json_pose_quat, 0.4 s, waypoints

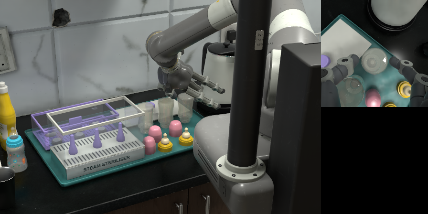R 752 -8 103, 40 -42 -81, -64 -76 7, 61, tips 0 -44 176, 30 124 157, 0 41 178, -30 125 157. Base. Camera -810 524 874, 86 -25 -44, -27 -96 1
{"arm": {"position": [0.752, -0.008, 0.103], "rotation": [0.136, 0.899, -0.315, 0.273], "gripper": 0.061, "thumb": [0.000, -0.044, 0.176], "index": [0.030, 0.124, 0.157], "middle": [0.000, 0.041, 0.178], "ring": [-0.030, 0.125, 0.157]}, "base": [0.000, 0.000, 0.000]}

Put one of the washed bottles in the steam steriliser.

{"arm": {"position": [0.751, -0.009, 0.099], "rotation": [0.130, 0.902, -0.308, 0.273], "gripper": 0.047, "thumb": [0.000, -0.036, 0.176], "middle": [0.000, 0.033, 0.178]}, "base": [0.001, 0.000, 0.000]}
